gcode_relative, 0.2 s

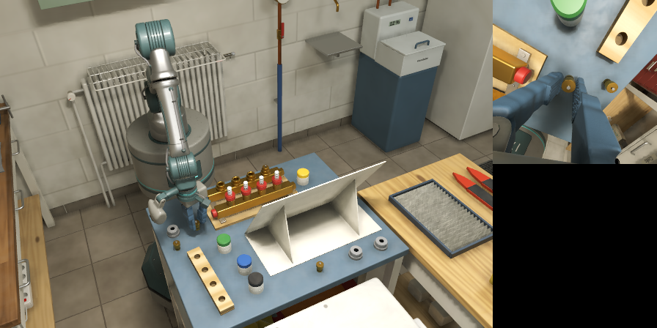R 506 -81 918, 1 0 -100, 24 -97 0, 21. Base. Camera 1512 -313 1973, -72 31 -63, 43 90 -5

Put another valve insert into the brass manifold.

G91 G1 X-19.7 Y32.8 Z27.3 A0.1 B-0.6 C8.9 S12.2
